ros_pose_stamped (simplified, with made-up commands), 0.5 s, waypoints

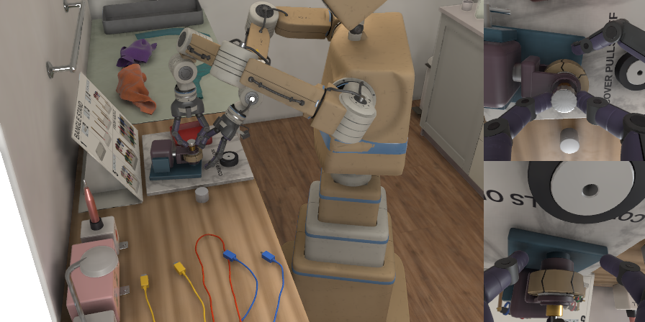R 447 100 847, 57 35 -74, -53 85 0, 70, tips 0 -44 146, 0 43 146. L 476 111 907, 0 0 -100, -93 -38 0, 18, tips 0 17 145, 0 -17 146. Base. Camera 76 1286 1711, 17 -80 -58, -98 -18 -4
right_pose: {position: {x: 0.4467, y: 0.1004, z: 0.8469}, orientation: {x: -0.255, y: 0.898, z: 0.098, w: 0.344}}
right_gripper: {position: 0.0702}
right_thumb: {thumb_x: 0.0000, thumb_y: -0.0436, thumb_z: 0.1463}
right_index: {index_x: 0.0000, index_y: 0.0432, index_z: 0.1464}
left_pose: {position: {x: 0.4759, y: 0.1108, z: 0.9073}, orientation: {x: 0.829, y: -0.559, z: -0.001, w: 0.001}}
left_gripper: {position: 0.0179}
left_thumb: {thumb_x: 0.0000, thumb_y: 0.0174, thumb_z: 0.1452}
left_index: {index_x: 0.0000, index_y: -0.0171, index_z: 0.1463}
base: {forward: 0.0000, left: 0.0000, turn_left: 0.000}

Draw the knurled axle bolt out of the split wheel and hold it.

right_pose: {position: {x: 0.4481, y: 0.1008, z: 0.8576}, orientation: {x: -0.255, y: 0.898, z: 0.098, w: 0.344}}
right_gripper: {position: 0.0707}
right_thumb: {thumb_x: 0.0000, thumb_y: -0.0433, thumb_z: 0.1464}
right_index: {index_x: 0.0000, index_y: 0.0442, index_z: 0.1466}
left_pose: {position: {x: 0.4752, y: 0.1105, z: 0.9240}, orientation: {x: 0.829, y: -0.559, z: -0.001, w: 0.001}}
left_gripper: {position: 0.0036}
left_thumb: {thumb_x: 0.0000, thumb_y: -0.0040, thumb_z: 0.1353}
left_index: {index_x: 0.0000, index_y: 0.0132, index_z: 0.1313}
base: {forward: 0.0003, left: 0.0004, turn_left: 0.000}
